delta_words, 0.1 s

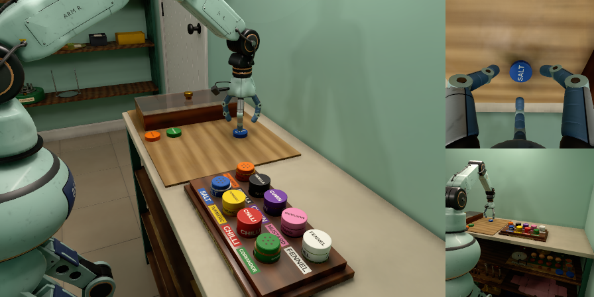R 60 434 997, 0 100 -1, 11 0 99, 78, tips 0 -47 147, 40 23 146, -41 24 146. Base. Camera 494, 0 47 88, 100 0 0

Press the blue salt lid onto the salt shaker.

R down 1 near 1 tipaway 0 open 1t500500500i501500500m499501500
